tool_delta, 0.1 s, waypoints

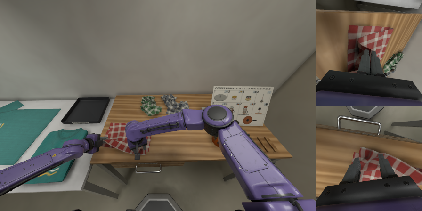R -111 627 260, -2 100 1, -93 -1 -36, 47. L -338 626 322, 18 76 63, 5 -65 76, 7. Base. Head 0 45. Camera 1545, 0 71 71, 100 0 0

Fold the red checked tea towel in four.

R501504506501501524500 L500500499501500500493 B500500500 E505498
